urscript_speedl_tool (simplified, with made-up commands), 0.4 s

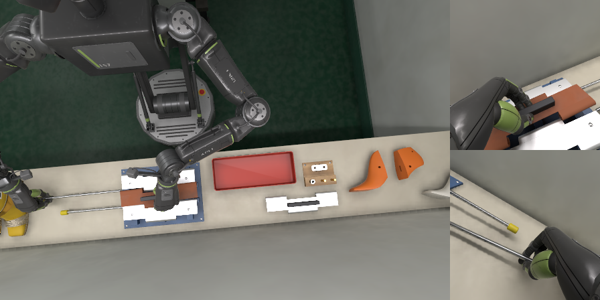R -666 967 -92, 18 98 2, 9 1 -100, 0, tips 8 45 121, 18 46 122, 7 44 66, -10 42 60, -22 40 55. L -236 888 -82, -37 93 -4, -9 1 100, 8, tips 15 -34 124, 23 -57 125, 5 -57 125, -10 -42 56, -22 -41 51. Base. Camera 1861, 0 100 9, 100 0 0

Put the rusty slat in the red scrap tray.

right: speedl(in_tool([0.001, 0.000, 0.000, 0.00, 0.00, 0.00]), a=5)
right: rq_move(255)
right: set_thumb([0.000, 0.000, 0.000])
right: set_index([0.000, 0.000, 0.000])
right: set_middle([0.000, 0.000, 0.000])
right: set_ring([0.000, 0.000, 0.000])
right: set_little([0.000, 0.000, 0.000])
left: speedl(in_tool([-0.178, 0.033, -0.081, 0.00, 0.00, 0.00]), a=5)
left: rq_move(255)
left: set_thumb([0.000, 0.000, 0.000])
left: set_index([0.000, 0.000, 0.000])
left: set_middle([0.000, 0.000, 0.000])
left: set_ring([0.000, 0.000, 0.000])
left: set_little([0.000, 0.000, 0.000])
set_base([0.000, 0.000, 0.000])
